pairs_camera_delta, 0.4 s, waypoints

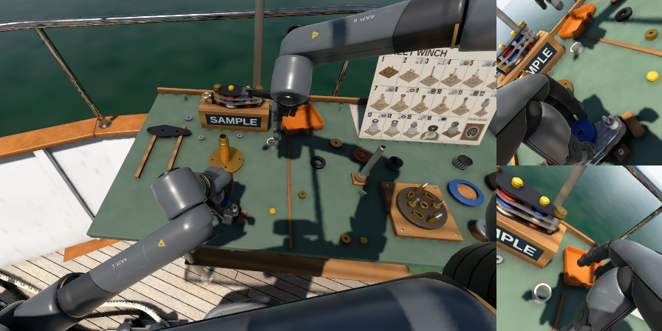R 93 -128 643, 0 59 81, 26 -78 57, 71, tips 17 -13 122, 29 105 124, 6 44 75, -13 40 67. L -70 87 593, -2 59 80, -36 75 -56, 29, tips 17 -22 123, 25 -68 125, 6 -69 125, -13 -42 57. Base. Head -10 54. Camera 608, 0 -59 -81

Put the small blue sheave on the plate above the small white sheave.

R: position x=+0 y=-1 z=+0 thumb thumb_x=+0 thumb_y=+0 thumb_z=+0 index index_x=+0 index_y=+0 index_z=+0 middle middle_x=+0 middle_y=+0 middle_z=+1 ring ring_x=+0 ring_y=+0 ring_z=+0 | L: position x=+0 y=+8 z=+11 rotation rx=+0.0 ry=-0.4 rz=+0.3 grip=-14 thumb thumb_x=+1 thumb_y=-18 thumb_z=-4 index index_x=-1 index_y=+8 index_z=-2 middle middle_x=+0 middle_y=+10 middle_z=-3 ring ring_x=+0 ring_y=+1 ring_z=+1 | base forward=+0 left=+0 turn_left=+0.0
